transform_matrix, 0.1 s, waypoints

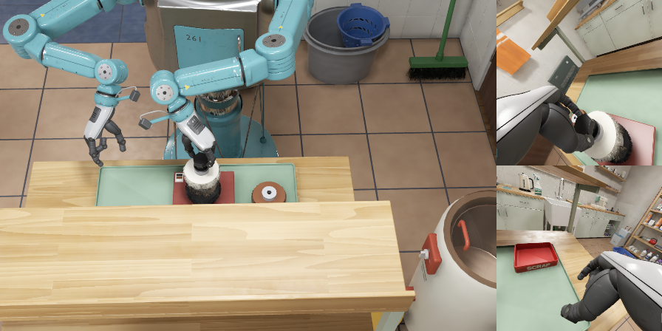R 505 -230 137, 29 31 -91, 72 -69 0, 37, tips 15 11 124, 15 83 125, 6 44 74. L 541 18 196, 0 0 -100, -47 -88 0, 24, tips 14 -20 124, 16 -73 125, 6 -45 63. Base. Camera 1506 192 1572, -57 -3 -82, -7 100 1
right matrix: 0.624 0.725 0.292 0.505 0.657 -0.689 0.307 -0.230 0.423 0.000 -0.906 0.137; gripper: 0.037; thumb: 0.015 0.011 0.124; index: 0.015 0.083 0.125; middle: 0.006 0.044 0.074
left matrix: 0.883 -0.470 0.003 0.541 -0.470 -0.883 -0.002 0.018 0.003 0.001 -1.000 0.196; gripper: 0.024; thumb: 0.014 -0.020 0.124; index: 0.016 -0.073 0.125; middle: 0.006 -0.045 0.063
base: 0.000 0.000 0.000

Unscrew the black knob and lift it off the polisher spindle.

right matrix: 0.624 0.725 0.292 0.505 0.657 -0.689 0.307 -0.230 0.424 0.000 -0.906 0.138; gripper: 0.038; thumb: 0.014 0.011 0.124; middle: 0.006 0.044 0.075
left matrix: 0.730 -0.683 0.001 0.541 -0.683 -0.730 -0.002 0.018 0.002 0.001 -1.000 0.196; gripper: 0.031; thumb: 0.015 -0.014 0.124; index: 0.016 -0.080 0.125; middle: 0.006 -0.044 0.068
